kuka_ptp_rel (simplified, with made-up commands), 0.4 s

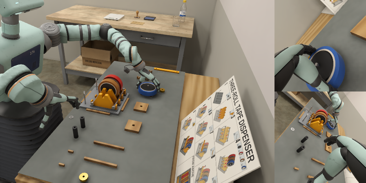R joints 76 98 -45 110 150 -80 -16, 474 -279 175, 0 0 -100, 32 95 0, 81, tips 13 -27 94, 18 105 94, 3 106 95. L joints 89 61 -72 91 78 -72 79, 667 202 37, 1 0 -100, -100 0 -1, 81, tips 12 14 101, 18 -96 100, 3 -93 103. Torso joints 133. Base. Camera 820 -727 621, -18 82 -54, 97 25 5

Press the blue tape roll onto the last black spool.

R: PTP_REL {A1 -0.24, A2 0.69, A3 0.18, A4 0.63, A5 0.22, A6 0.44, A7 -0.26}
L: PTP_REL {A1 0.24, A2 1.54, A3 1.29, A4 1.07, A5 2.29, A6 0.55, A7 -0.61}
L: GRIP(80.3)
L: SET_thumb({thumb_x -0.9, thumb_y 12.0, thumb_z -3.7})
L: SET_index({index_x 0.2, index_y -8.9, index_z -4.5})
L: SET_middle({middle_x -0.3, middle_y -8.5, middle_z -2.5})
